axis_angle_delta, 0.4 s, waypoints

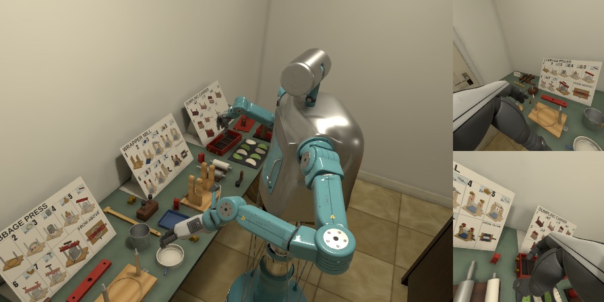R 300 -480 243, 10 5 -99, 45 -89 -1, 30, tips 15 16 124, 15 78 125, 6 43 75. L 448 346 357, 25 -44 -87, -87 -49 0, 96, tips 15 12 123, 21 -106 124, 4 -106 125. Base. Camera 385 1071 1175, -6 -82 -56, -100 3 7

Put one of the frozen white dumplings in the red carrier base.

right position: 0.0 0.0 -8.2; rotation: -0.97 -0.20 -0.10 0.1; gripper: 3.0; thumb: 0.0 0.0 0.0; index: 0.0 0.0 0.0; middle: 0.0 0.0 0.0
left position: 0.0 0.0 -8.2
base: 0.0 0.0 0.0
